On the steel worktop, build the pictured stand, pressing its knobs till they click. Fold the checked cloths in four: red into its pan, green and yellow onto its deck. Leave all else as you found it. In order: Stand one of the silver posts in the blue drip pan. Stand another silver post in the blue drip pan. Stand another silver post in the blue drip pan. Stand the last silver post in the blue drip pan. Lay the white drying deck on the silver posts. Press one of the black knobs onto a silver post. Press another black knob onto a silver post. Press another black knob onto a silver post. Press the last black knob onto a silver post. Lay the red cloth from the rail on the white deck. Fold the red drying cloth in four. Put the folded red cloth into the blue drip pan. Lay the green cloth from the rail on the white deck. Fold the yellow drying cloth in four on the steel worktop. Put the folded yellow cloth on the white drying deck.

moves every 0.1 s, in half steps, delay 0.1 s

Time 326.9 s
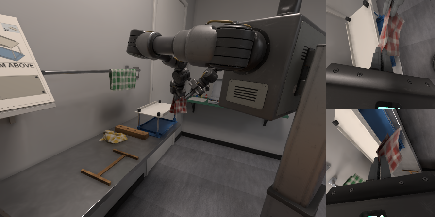C516 R542556516438575521548558434004e637479530 L524556503498576565549558435003e475483427

R502554501e500552500 L500554500e498552499
R502542501e500542500 L500542500502500501500e498542499
R500534500502500501500e500538500 L501536498e501536498
R500540500e498542499 L501540498e498542499
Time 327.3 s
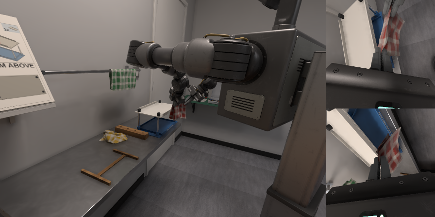C516 R542566516438575521548558435004e637489531 L524566503498575566548559435003e475493427

R500538500e498538499 L501536498e501538498
R500540500e500540500 L498538499e498540499
R500536500e500538500 L498536499e501536498
R502540501e500542500 L498542499e498542499
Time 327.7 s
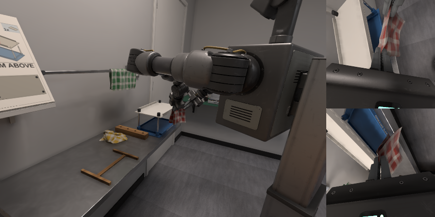C516 R542574516437575521548559435004e637497531 L524574503497575566548559435003e475501427

R502544501e500544500 L500544500e500544500
R502544501e498544499 L501544498e500546500
R500546500e498546499 L500544500e498546499
R500540500e498540499 L500540500e501540498
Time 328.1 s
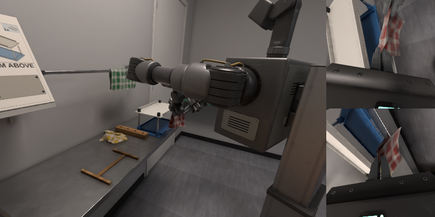C516 R542583517437575521548559435004e637505531 L524583503498575566548559435003e475509427

R501538498e498540499 L498538499e498538499
R500530500e498532499 L501530498e501534498
R500520500e500524500 L501518498e501522498
Le501508498
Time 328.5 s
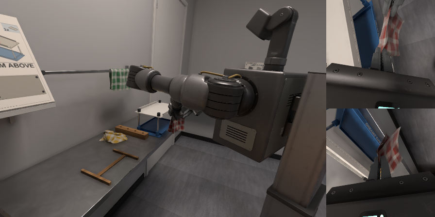C516 R542590516437575521548559435004e637513530 L524590503497575566548559435003e475517427

hold
R503500499
hold
hold
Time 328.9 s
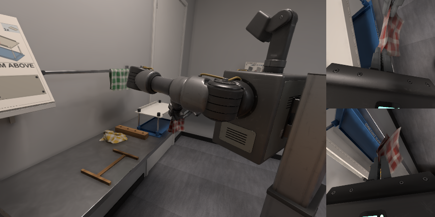C516 R542590516437575521548559435004e637514530 L525590503497575566548559435003e475518427

hold
hold
hold
hold
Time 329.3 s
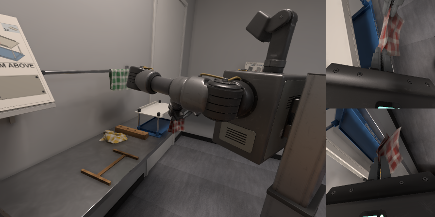C516 R542590516437575521548559435004e637514530 L525590503497575566548559435003e475518427

R502506501502500501500 L500506500502500501500
R502512501505500503500 L500512500505500503500
R503522504513500506500 L501522503510498507500
R502528505517500510500 L501528503514496511500
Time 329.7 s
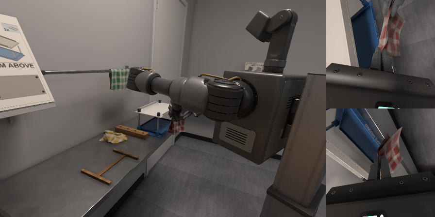C516 R542592516436574523548561436004e637516531 L525592503497574568548561436003e475519427

R503534508519498511500 L505534504515496514500
R503536508519496511500 L506534505517494515500
R501534512521496512500 L505532507517492515500
R498530514521496512500 L503530508517490515500
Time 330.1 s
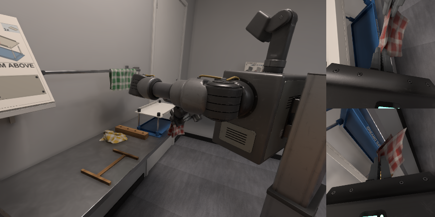C516 R543598518431566530544571445004e640525531 L525598504488566575544571445003e477527429

R491524518519494511500 L495524511515488516500e531530524
R485516522515492510500 L489518514513486515500e533526525
R477512525513492511500 L481512517512484512500e529526518
R472510526514492509500 L476512517508484511500e525530512
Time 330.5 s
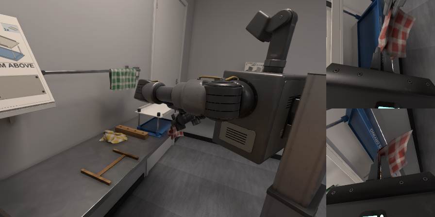C516 R541603522426557534541580456004e645536530 L524602507475556579540580455003e483533433

R467508526512492508500 L473510518506484510500e524530509
R467506526510490507500 L473508518505484509500e522528510
R467508526508490506500 L473508518505484509500e522528510
R467506526506492505500 L473506518505484507500
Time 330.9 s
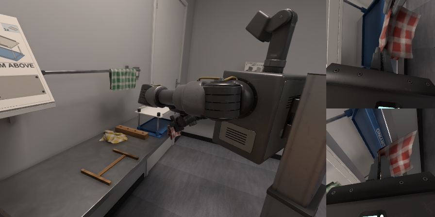C516 R534605527421551533539585464004e644541530 L519604511463551578539584463003e487538436

R467506526507494503500 L474508517504484506500
R469504523507494503500e477502498 L477508516504486506500
R476504517505494503500 L481508511502490505500
R483502512 L487504509503492504500
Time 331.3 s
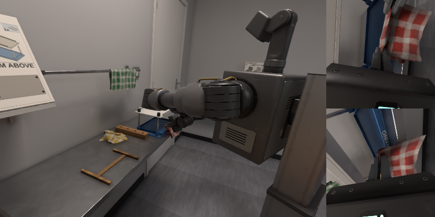C516 R528606532418548532539587470004e641542529 L514606514454547575539587469003e491543437

L494500504
L497500501500498500500
R500500500
L501500498
hold
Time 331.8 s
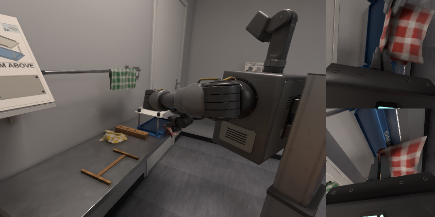C516 R527606533417547531539587470004e639542529 L513606515451547574539587471003e492544438

hold
L498500499
R498500504502498501500 L497500501
R496502505 L496500503499498502500
R493504505502498501500 L494502504501496503500
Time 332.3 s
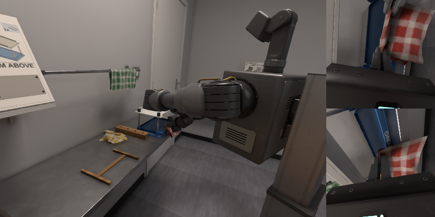C516 R527606533417547531539587471004e639542529 L513606515451547574539587470003e492544438

R492504507 L494504504501494503500
R489502508502498501500 L492504503
R489502508 L494502504502496501500
R490502506502496501500 L491502505502494501500
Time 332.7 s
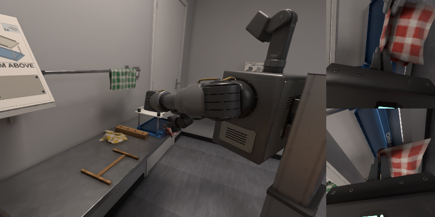C516 R525607534417546530539588472004e638543529 L512607516449546573539588472003e493546438

R492504507 L493504505
R492504507 L493504505499496502500
R492504507502498501500 L493502505499496502500
R490504506 L492502503499494502500
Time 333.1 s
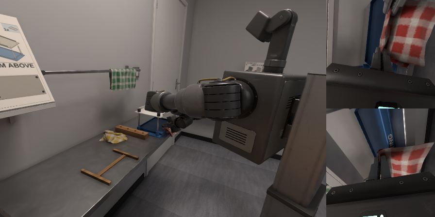C516 R523608536416546529539588473004e636544528 L511608517447545571539588473003e495546439

R489504508502498501500 L494504504502494501500
R489502508502498501500 L493504505
R492502507 L493504505502496501500
R492504507503498499500 L491502505499496502500
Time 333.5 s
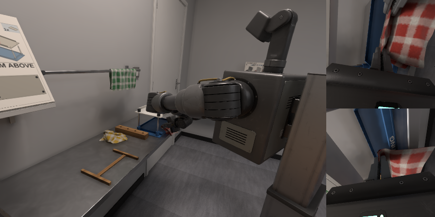C516 R521609537415545528539589475004e635545528 L509609518444545570539589475003e496548439

R490504506 L492506503499496502500
R489504508502498501500 L494504504500496500500
R492504507 L494504504500494500500
R492504507500498500500 L493504505
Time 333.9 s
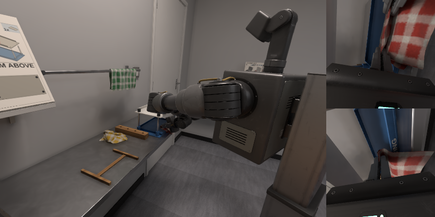C516 R519609538415545527539589476004e633545527 L508610519442544568539589476003e497548440

R492504507 L493504505501496503500
R490504506503498499500 L491504505501496503500
R490504506 L492504503500496500500
R490504506502498501500 L492504503500496500500
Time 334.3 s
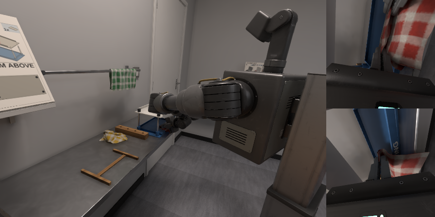C516 R517610540414545526540589477004e631546527 L506610520439544566539589477003e499549440

R489504508 L491502505500496500500
R491504509500498500500 L493504505500496500500
R490504506 L491504505500496500500
R490504506503498499500 L492504503500496500500
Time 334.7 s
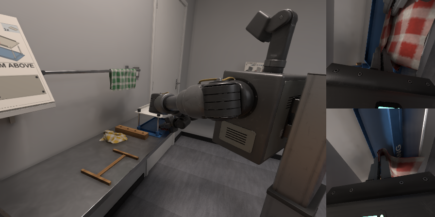C516 R515611541414544525540589478004e629547526 L505611521438544565540589478003e500549441

R491504505e486496498 L492504503500496500500
R490502506 L492504503500496500500
R490502506500498500500 L492504503499496502500
R490504506 L491502505499496502500
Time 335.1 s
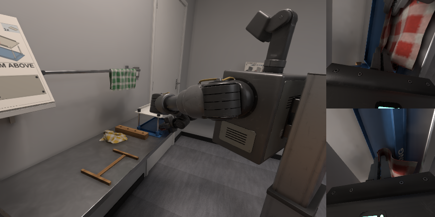C516 R513612542414544524540589479004e627546526 L503612522436544563540589479003e501549441

R490504506 L491502505
R490504506 L491504505500496500500
R490504506502498501500 L492504503
R490504506 L492504503500496500500
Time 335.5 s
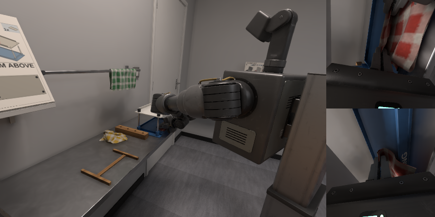C516 R511613543414545523540589479004e625547525 L501613523434544561540589479003e502549442

R490502506 L491502505
R490502506501498498500 L489504504500496500500e508496506
R490502506 L489502504
R490502506 L492502503
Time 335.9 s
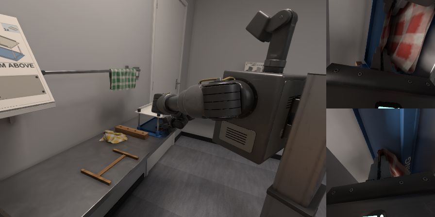C516 R509613545413544522541589480004e623548524 L500614524433544560541589480003e503549442

R491502505 L492502503500498500500
hold
hold
L500498500
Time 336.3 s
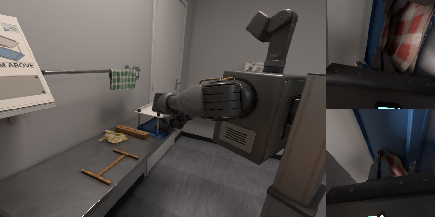C516 R508614545413545521541589481004e621548524 L498614525432544559541589481003e504549443

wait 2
R499500502500500500510 L500498500500498500510
R499498502 L500498500500498500512
L501496498
R503498499
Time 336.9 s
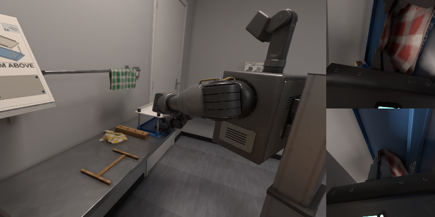C516 R507614546413545522541589481012e621548524 L498614525432544559541589481008e504549443

hold
L500500500497500501500
hold
hold
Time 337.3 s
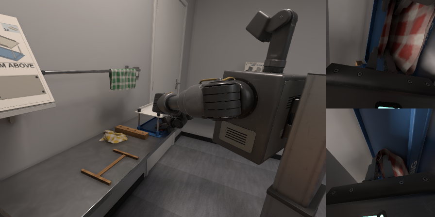C516 R508613546413545522541589481014e621548524 L498613525432544558541589481015e504549443

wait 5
R499502502 L499500497
R501502503 L498500495
R504500506 L497500492
R506500510 L498500490
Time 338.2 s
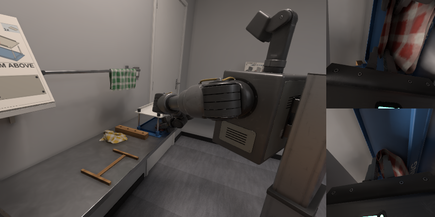C516 R508613546413545522541589481014e621548524 L498613524432544558541589480015e504549443

R507500512 L496500489
R507500512 L494500488502500501500
R507500512 L494500488
R506500512 L497500488
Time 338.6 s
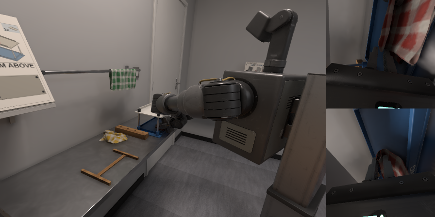C516 R509613548413545522541589481014e622548524 L497613523432544558541589480015e502550442

R506500512 L496500489501500498500
R506500510 L494500488
R506500510 L494500488
R506500510 L494500488
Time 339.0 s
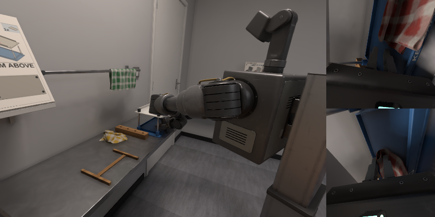C516 R510613550413545522541589481014e623548524 L496613520432544559541589481015e499550440

R506500512499502502500 L496500489
R506500512 L496500489
R506500510 L496500489
R505500509 L496500489
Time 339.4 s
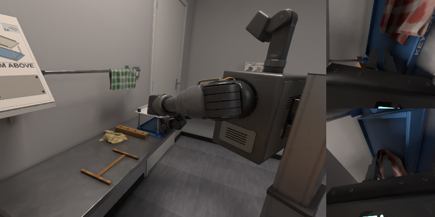C516 R511613552413544522540589480014e624548524 L496613518432544559541589481015e497551439

R504500506
L499498497
L500498500
hold
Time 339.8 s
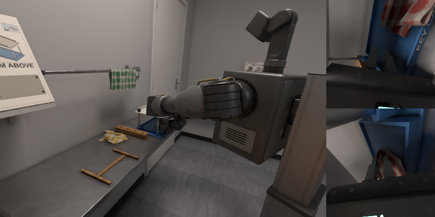C516 R512613553413544522540589480014e624548525 L495613517432544559541589481015e496551438

hold
R500498500502500501504
R500496500501500503507
R500494500503500504500
R500494500503500504505
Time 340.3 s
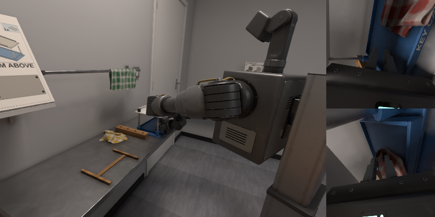C516 R512612553412543523539590481021e625549525 L495613517432544559541589481015e496552438

R500494500504500506500
R500494500504500506503
R500492500504500506500
R500492500502498505500
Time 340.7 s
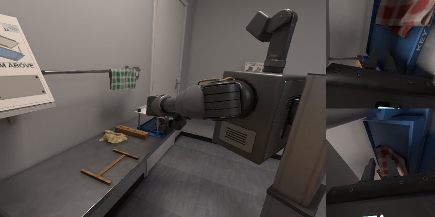C516 R512611553411539524536592483028e626550525 L495613517432544559541589481015e496552438

R500494500502498505500
R500494500503500504500
R498496499503500504500
R498496499501500503503
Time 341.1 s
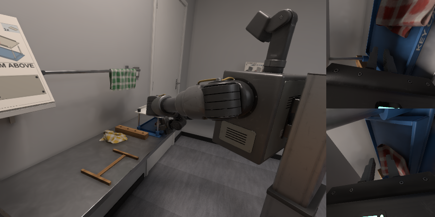C516 R512610553410536524533593485028e626551524 L495613517432544559541589481015e496552438

hold
hold
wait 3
R503500499
R504498500
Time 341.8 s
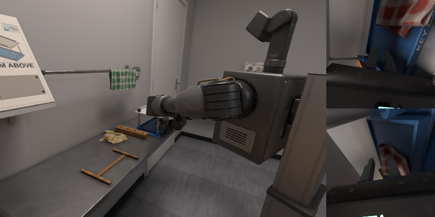C516 R512610553409535524532593485031e626551524 L495613517432544559541589481015e496552438

R507496499
R508494497502500501500
R511494496501500503500e509492504
R511494496501500503500
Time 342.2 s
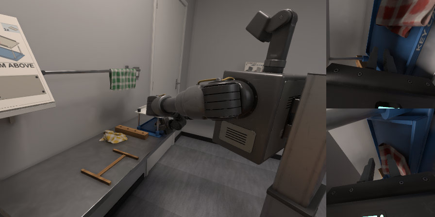C516 R513609553409535524532594485031e628550525 L495613517432544559541589481015e496551438

R511494496501500503500
R512496494
R511494496501500503500
R510494498
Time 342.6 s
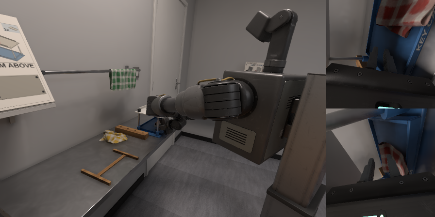C516 R516608552409533524531594486031e630549526 L495613517432544559541589481015e496552438

R507496499
R504498500
hold
hold
hold
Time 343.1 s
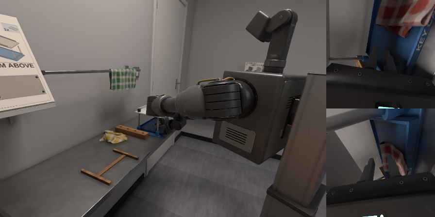C516 R517607552409533524530594486031e632549526 L495613517432544559541589481015e496552438

hold
hold
R499500497
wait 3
R503502499498500499494 L505498498500502500496
R504504497497500496500 L510498498
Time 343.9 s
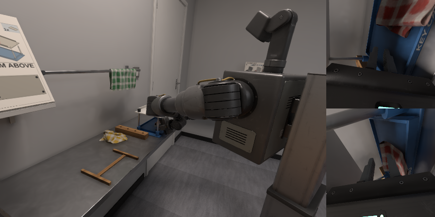C516 R517607552409533524530594486031e632549526 L495613517432544559541589481015e496552438

R504506495497500492500 L517496497500500500495
R505506494497500492494 L524494496
R507506495496500489500 L529494496498500499497
R507508495494500488494 L526492497
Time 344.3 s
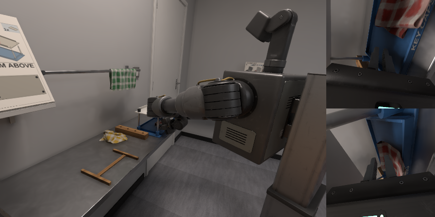C516 R518609551410537523534593484019e632548526 L498612516432544559541589481010e497553438

R507506495494500488500 L526494497500500500497
R505510494494500488496 L527494495500500500500
R504508495495500491500 L529494496
R504508495495500491497 L526496497499500497500e512526494
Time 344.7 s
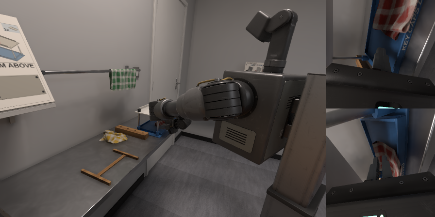C516 R519610550413544522540589481008e632545527 L504611515433545559542589480000e500557438

R504506495496500489500 L527498500499500497500e511526492
R504504497494500488497 L527500500499500497500e512524493
R502504496494500488500 L529500500499500497500e514522498
R504506497495500491500 L527500500497500496500e517520497
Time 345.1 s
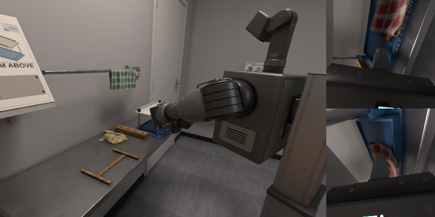C516 R520612549416550521546586478000e631542528 L509611515434547559543588479000e502562436

R504506497495500491500 L528500502497500496500e515520496
R504506497495500491500 L528502502498500495500e515518496
R504504497496500489500 L529502500e516518499
R504504497496500489500 L527500500499500497500e516516499
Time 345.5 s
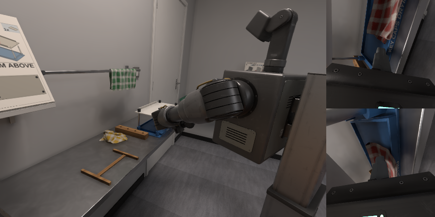C516 R520613549419556519551582475000e629540528 L514611516435549558546586478000e505566436

R501504498495500491500 L522500500499500497500e512514497
R501504498496500494500 L517500502e508510497
L509500500
hold
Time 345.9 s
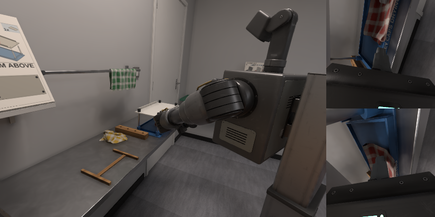C516 R521614548423561517556578473000e627538528 L519611516436551557548585477000e508569435

hold
L500500500
hold
L501500503
R498502499499500497500 L502500505
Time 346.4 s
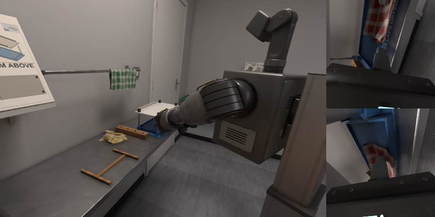C516 R521614548423562517557578473000e627538528 L519611516436551557547585477000e508569435

L503500508499500497500
R497504501499500497500 L502502510
L502502510
R499504502499500497500 L504502511498500499500
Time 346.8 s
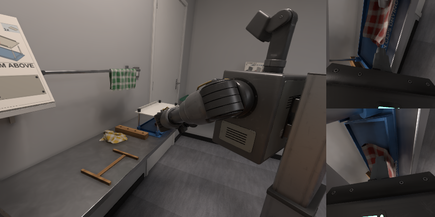C516 R520614548424563517558577473000e627538528 L520611517436552557548584477000e509568436

R499504502499500497500 L504502511499500497500
R497502501499500497500 L504502511499500497500
R498502499499500497500 L502502510499500497500
R496502498499500497500 L504502511
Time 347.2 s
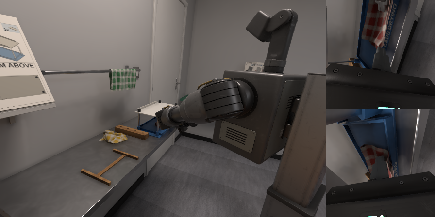C516 R520615549425564516559576472000e625538527 L520612520437553557549584477000e510566438

R498504499499500497500 L504504511499500497500
R497504501499500497500 L505502509
L501500507
hold
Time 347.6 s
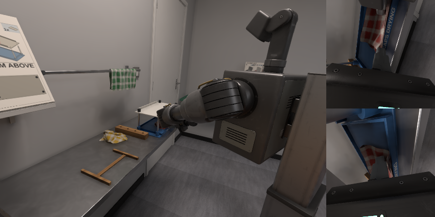C516 R520615549426566516560575472000e624537527 L521612521438554556551583476000e511564440

hold
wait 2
L497502501
L492502503499500497500
L488500506
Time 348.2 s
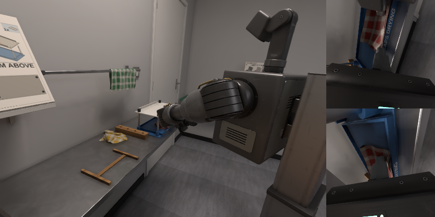C516 R520615549426566516560575472000e624537527 L521612522438554556551583476000e511563440

L488500506
L488500506498500499500
L488500506
L488500506499500497500
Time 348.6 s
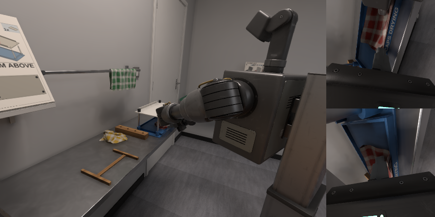C516 R520615549426566516560575472000e624537527 L518612523438556556552582475000e510562440

L488500506
L488500506499500497500
L490500506
L488502506
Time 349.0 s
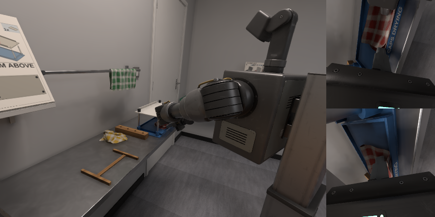C516 R520615549426566516560575472000e624537527 L516612524439557555553581475000e509561440

L488502506
L488504506
L488504506
L488504506
